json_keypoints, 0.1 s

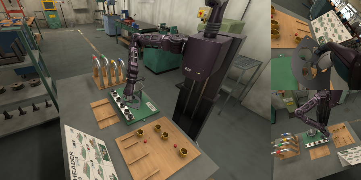R 381 -246 165, 0 0 -100, 83 55 0, 17, tips 13 25 104, 20 55 105, 6 53 105, -8 35 49, -18 34 45. Base. Camera 785 266 741, -53 -60 -60, -76 65 1
{"arm": {"points": [381.3, -245.6, 285.2, 365.8, -255.9, 165.3, 396.5, -235.7, 165.2], "thumb": [12.7, 24.8, 104.3], "index": [20.1, 54.8, 105.5], "middle": [5.6, 53.4, 104.8], "ring": [-8.0, 35.1, 49.1], "little": [-18.1, 33.8, 44.7]}, "base": [0.0, 0.0, 0.000]}

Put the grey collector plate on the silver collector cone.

{"arm": {"points": [357.4, -280.3, 299.5, 347.9, -286.5, 179.5, 365.9, -274.7, 179.4], "thumb": [12.7, 28.8, 103.3], "index": [19.7, 52.0, 104.8], "middle": [5.4, 51.9, 104.2], "ring": [-8.1, 34.4, 49.7], "little": [-18.0, 33.8, 44.6]}}
